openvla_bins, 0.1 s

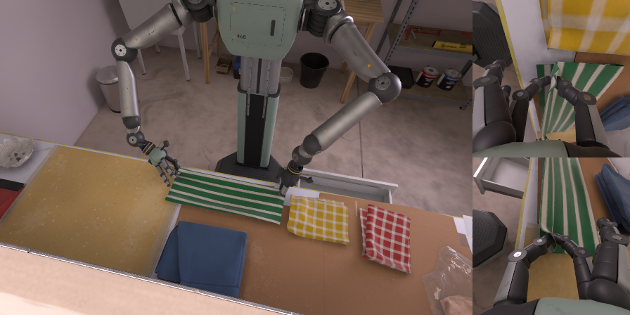R -263 61 1329, 76 62 19, -17 47 -86, 0, tips 0 -5 144, 23 78 145, 0 7 148, -23 87 141. L 191 145 1266, -23 66 72, -21 69 -70, 0, tips 0 10 146, 23 -78 145, 0 -6 148, -23 -78 145. Base. Camera 1979, 1 -61 -79

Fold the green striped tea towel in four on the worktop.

128 127 126 128 128 128 1 128 128 128 128 128 128 128 128 128 128 128 128 128 128 126 127 128 128 0 128 128 128 128 128 128 128 128 128 128 128 128 128 128 128
